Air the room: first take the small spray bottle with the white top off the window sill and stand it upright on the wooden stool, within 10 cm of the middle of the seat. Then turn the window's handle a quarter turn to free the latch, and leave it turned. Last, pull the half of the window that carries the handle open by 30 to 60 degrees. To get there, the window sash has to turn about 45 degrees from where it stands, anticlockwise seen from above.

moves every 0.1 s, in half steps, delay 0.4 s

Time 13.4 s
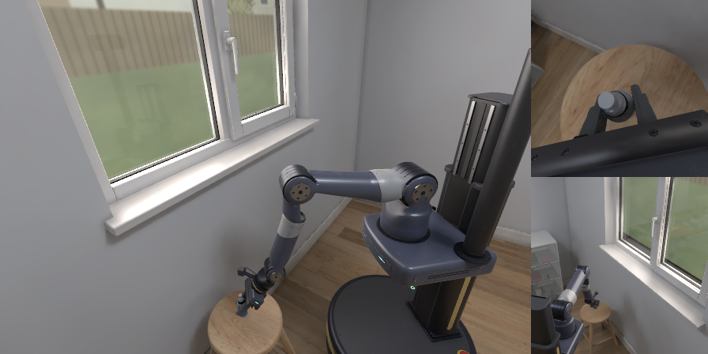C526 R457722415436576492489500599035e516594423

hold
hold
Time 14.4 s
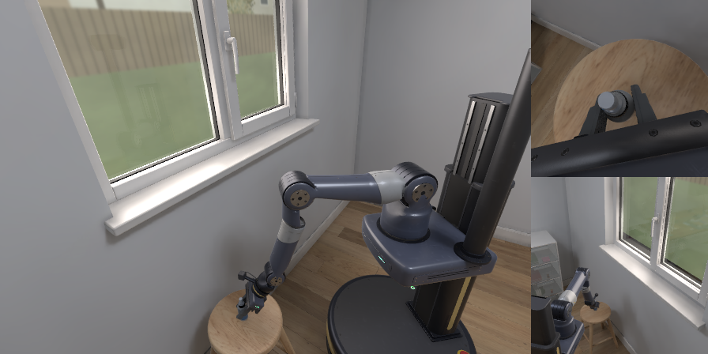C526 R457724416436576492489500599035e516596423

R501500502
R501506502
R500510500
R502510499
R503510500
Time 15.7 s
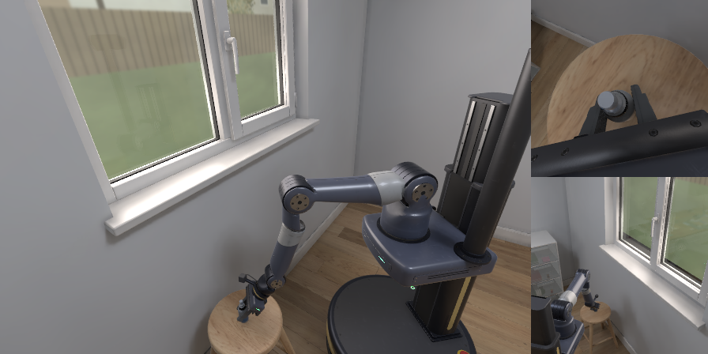C526 R456727416436576492489500599035e515600423

hold
R500498500500500500521
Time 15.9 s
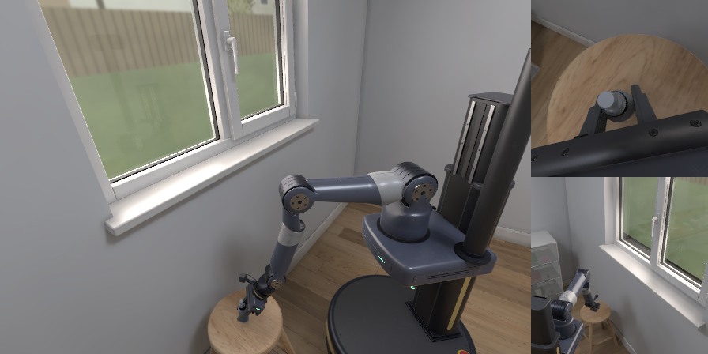C526 R457727416436576492489500599035e515600423

hold
hold
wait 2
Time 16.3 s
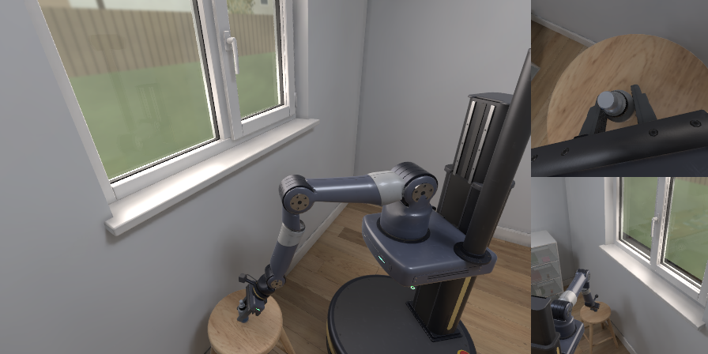C526 R457727416436577492489500599035e515600423

hold
R508490501500500500503
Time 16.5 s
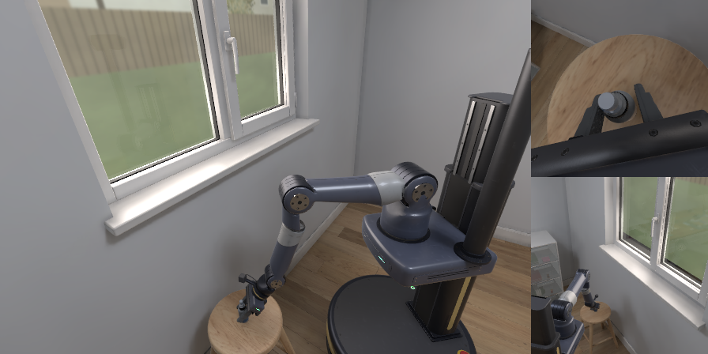C526 R457727416436577493489500599056e515600423

R515480503500500500512
R526462505
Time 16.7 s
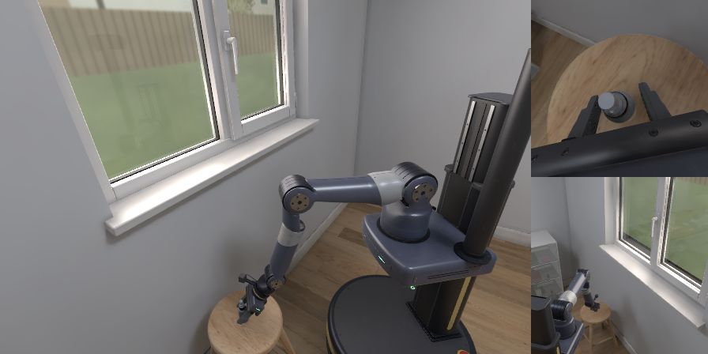C526 R457727416436577492489500599056e515600423

R536444507500500500505
R543424510
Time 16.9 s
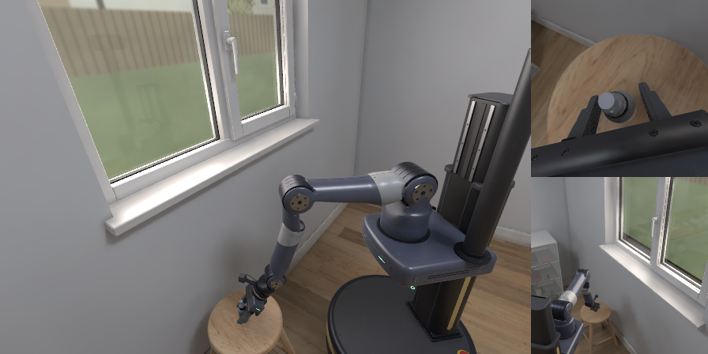C526 R457727416436577493489500599056e515599423

R544408511
R539402515500502500500
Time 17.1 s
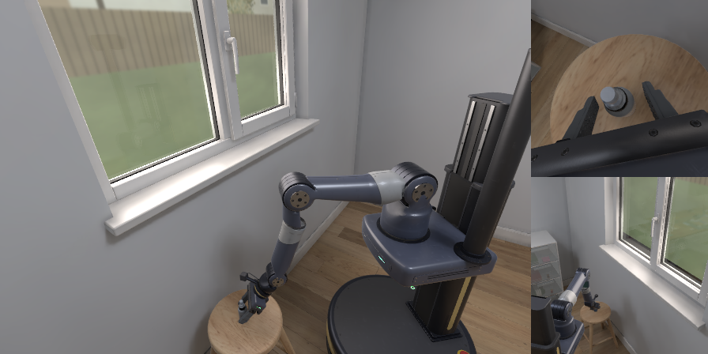C526 R460723416436577493489500599068e516595423

R534396517
R525394519500504500500
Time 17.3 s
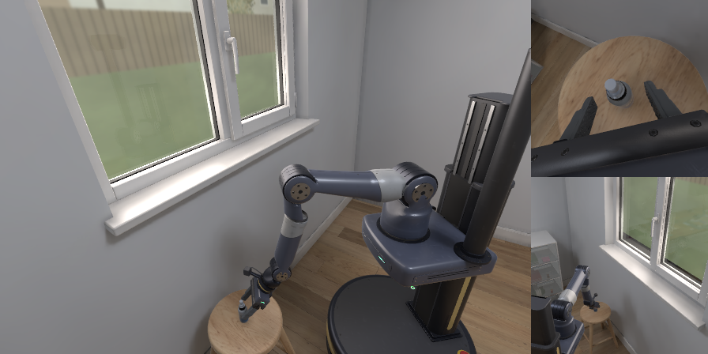C526 R466713417436577493489500599071e517586423

R520392520500504500500
R514394522500504500500
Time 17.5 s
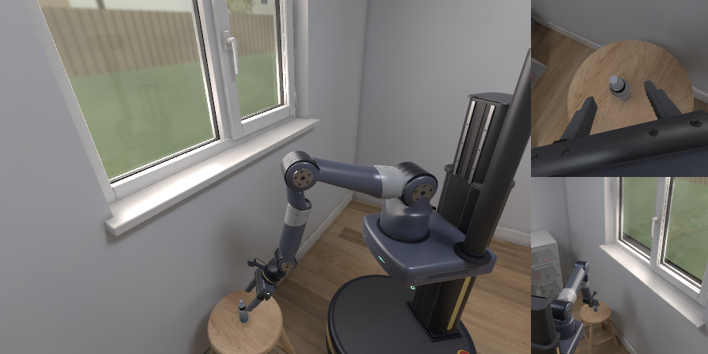C526 R469705418436577493489500599071e520575424

R511394524500504500500
R508392527500506500500
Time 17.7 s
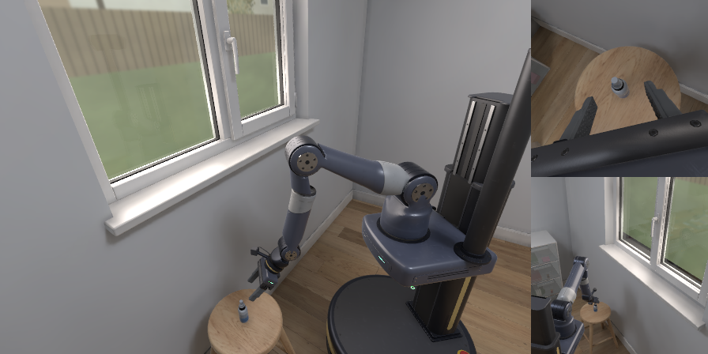C526 R472690421436577494491500600071e524564426

R505392529500506500500
R502394532500506500500
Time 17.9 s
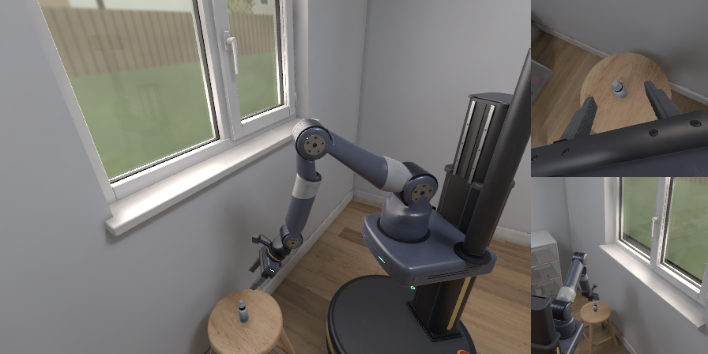C526 R473681423436577495492500600071e530553428

R501396534500508500500
R500394536500508500500
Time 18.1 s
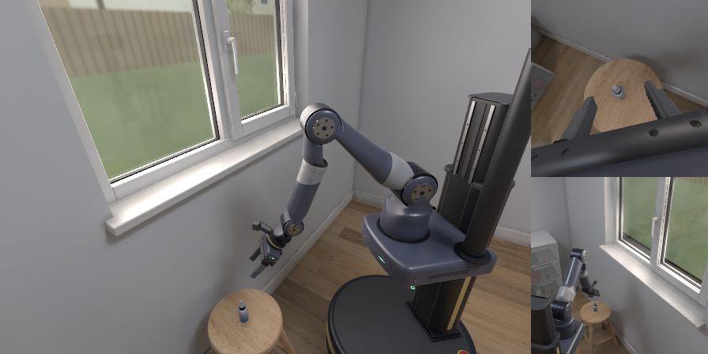C526 R474667426436577496495500600071e537544430

R498396537500508500500
R499396541500510500500
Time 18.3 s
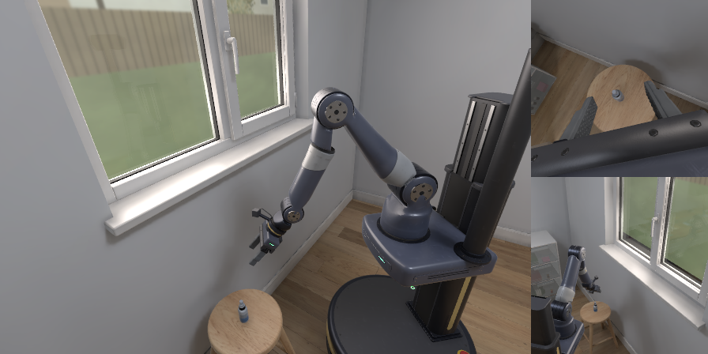C526 R474655430436577498497500600071e546535432

R499398544500508500500
R498400547501508502500
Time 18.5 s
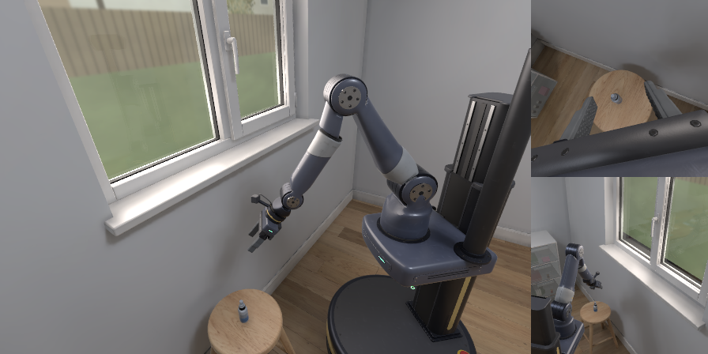C526 R474647432436577499499500600071e554528433

R500398548500510503500
R500400548501512507500
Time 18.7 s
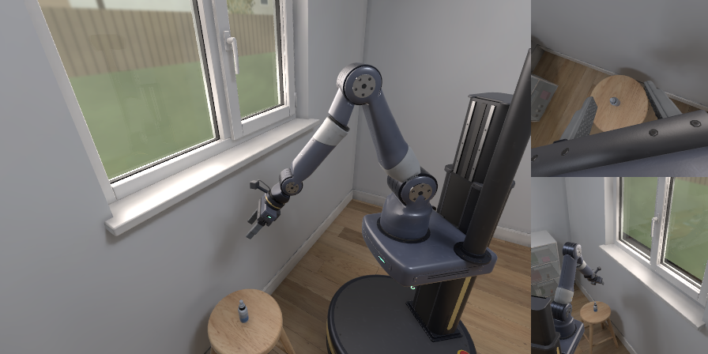C526 R474635436436577502503500600071e563523434

R498398552501512512500
R499402554502512516500
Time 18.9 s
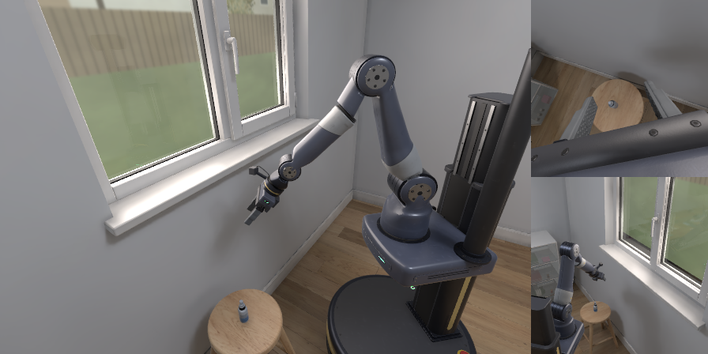C526 R473624441435576504506500600071e571519436

R499400557503512520500
R500400558504512522500
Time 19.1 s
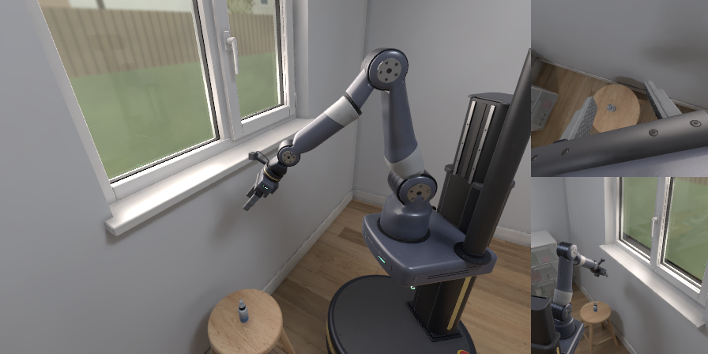C526 R473613447434575506510500599071e579516436

R501400560504512522500
R501402563506512523500
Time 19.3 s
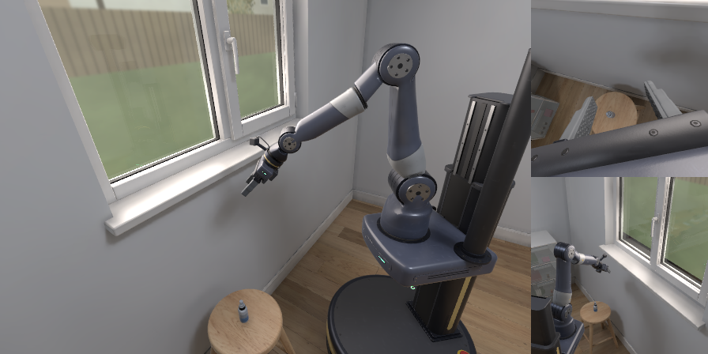C526 R473602452430571510514500599071e585515436

R502404564506514523500
R503406566506514523500
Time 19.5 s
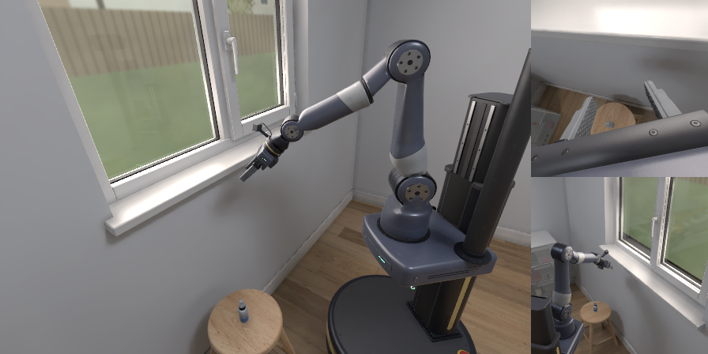C526 R473592459425565514519500598071e591513436

R504404568507516522500
R505406572507516522500
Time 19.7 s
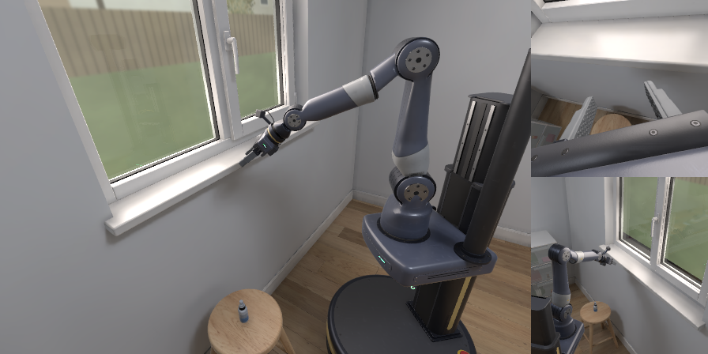C526 R473581465421558519523500597071e596513436

R505406572507516522500
R508408575510516523500
